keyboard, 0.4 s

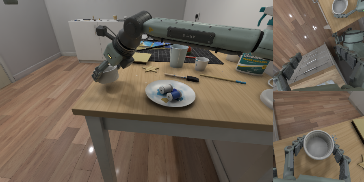R -118 222 460, -50 74 45, 63 -4 77, 83. L -333 1 375, 0 100 0, 91 0 -42, 116. Camera 277, 0 55 83, 100 0 0

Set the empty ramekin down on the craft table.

R> a8 f23 w1 i4 e7 j7 x15
